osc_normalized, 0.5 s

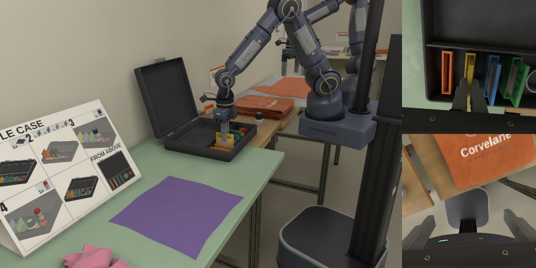R 349 -49 223, 0 0 -100, 0 -100 0, 110. L 267 557 72, 0 0 -100, 30 -95 0, 5. Base. Camera -459 1364 514, 68 -63 -37, -69 -72 -4

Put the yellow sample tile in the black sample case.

[-0.002, 0.000, 0.001, 0.000, 0.000, 0.000, -1.00, -0.002, 0.000, -0.082, -0.011, -0.008, 0.000, 0.61, 0.000, 0.000, 0.000]
